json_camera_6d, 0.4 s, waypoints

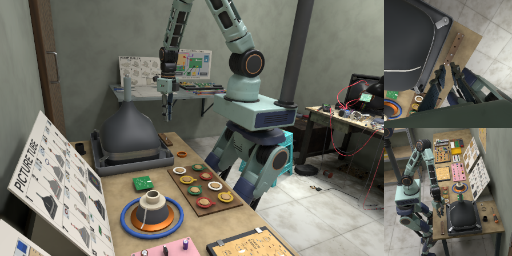R -117 -54 1151, -6 94 34, 42 -28 86, 18. Base. Camera 480, 6 -94 -34
{"arm": {"position": [-0.117, -0.054, 1.151], "rotation": [-0.904, -0.191, 0.382, 0.424, -0.282, 0.861], "gripper": 0.018}, "base": [0.000, 0.000, 0.000]}

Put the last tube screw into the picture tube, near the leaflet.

{"arm": {"position": [-0.124, -0.001, 1.190], "rotation": [-0.993, -0.094, 0.070, 0.097, -0.325, 0.941], "gripper": 0.018}, "base": [0.000, 0.000, 0.000]}
